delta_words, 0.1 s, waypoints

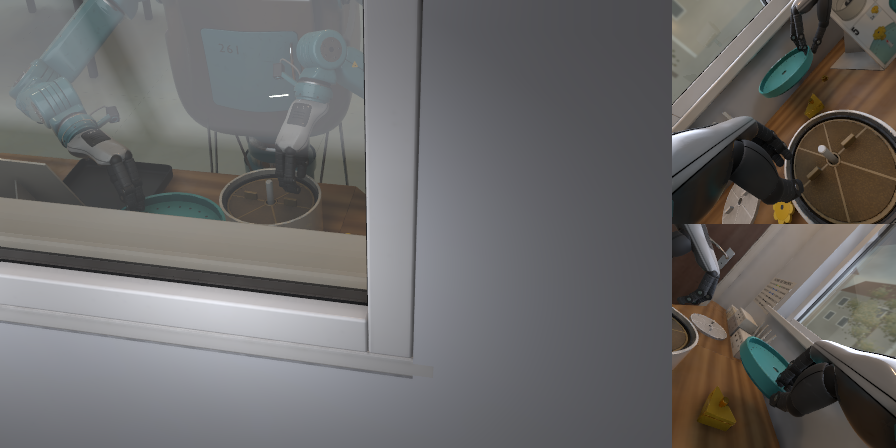R -352 796 1154, 32 87 -38, 57 -50 -65, 2, tips 15 37 125, 21 54 126, 4 56 125. L -96 827 1264, 0 100 0, 36 0 93, 31, tips 15 -23 124, 21 -68 125, 4 -69 125. Camera 960, -2 59 81, 100 3 0

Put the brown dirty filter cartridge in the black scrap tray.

R up 1 tipaway 0 close 2t503511497i499492497m500496498 L left 14 up 7 away 9 ccw 2 close 7t500497500i500502500m500504500
